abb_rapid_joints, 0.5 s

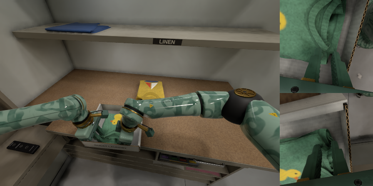R joints 94 3 -102 95 -122 75 -18, 412 103 42, 3 25 -97, -100 -1 -3, 18. L joints 71 61 -78 123 102 -87 -4, 411 212 41, 3 -24 -97, -100 -1 -3, 18. Torso joints 272. Base. Head 6 40. Camera 178 9 516, 76 7 -65, 10 -100 0
T_ROB_R: MoveAbsJ [93.6,3.2,-102.4,95.2,-121.7,75.3,-17.5], vmax, fine, tool0;
T_ROB_R: g_MoveTo 17.8;
T_ROB_L: MoveAbsJ [71.3,61.1,-77.6,123.2,101.9,-86.9,-4.0], vmax, fine, tool0;
T_ROB_L: g_MoveTo 18.0;
Set_torso [272.1];
Set_base [0.0,0.0,0.0];
Set_head [5.6,40.2];

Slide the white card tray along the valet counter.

T_ROB_R: MoveAbsJ [93.4,3.1,-101.9,94.2,-119.9,75.9,-19.1], vmax, fine, tool0;
T_ROB_L: MoveAbsJ [71.9,60.8,-77.8,122.3,104.3,-87.9,-4.2], vmax, fine, tool0;
Set_base [0.0,-0.1,0.0];
